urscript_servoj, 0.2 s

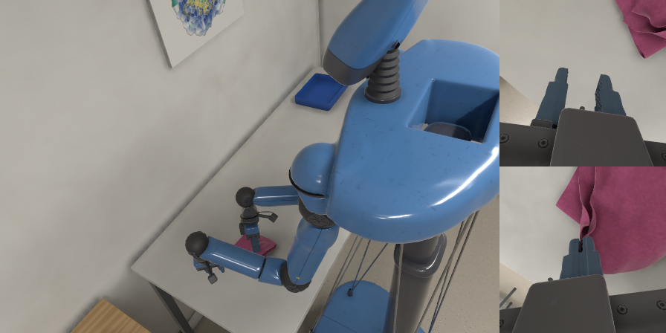R joints -37 20 80 20 -99 2, 414 132 878, -21 27 -94, 59 -74 -34, 3. L joints 17 9 103 12 -111 -62, 478 292 913, 7 -18 -98, -76 -65 6, 34. Torso joints 738. Base. Camera -194 735 2086, 50 -54 -68, -82 -55 -16
servoj([-0.6473, 0.3446, 1.3887, 0.3507, -1.7279, 0.0328]) # right
rq_move(248) # right
servoj([0.2938, 0.1513, 1.8005, 0.2028, -1.9286, -1.0805]) # left
rq_move(163) # left
set_torso([0.738])
set_base([0.000, 0.000, 0.0000])

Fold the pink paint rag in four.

servoj([-0.6392, 0.3431, 1.3855, 0.3683, -1.7256, 0.0255]) # right
rq_move(252) # right
servoj([0.2960, 0.1560, 1.7782, 0.2415, -1.9330, -0.9381]) # left
